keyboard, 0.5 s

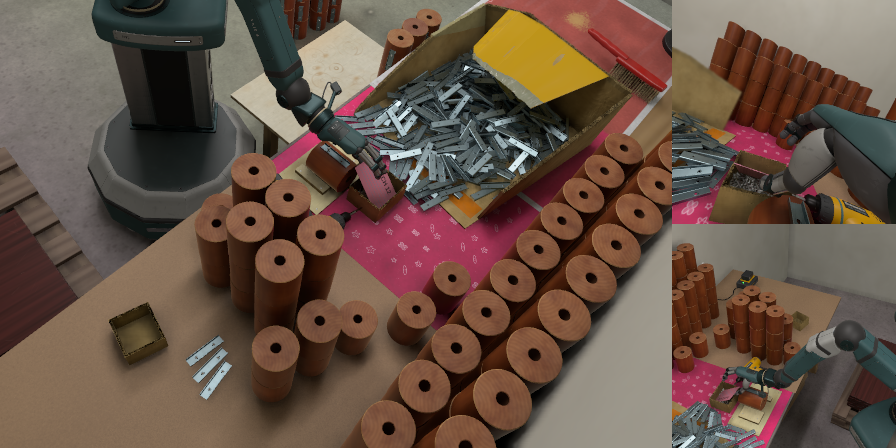R 210 1035 786, 61 78 -17, 45 -51 -73, 62, tips 15 8 124, 21 86 125, 4 85 125. Camera 1829, 11 85 51, 99 -13 0

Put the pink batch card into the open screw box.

> a7 r9 w5 x1
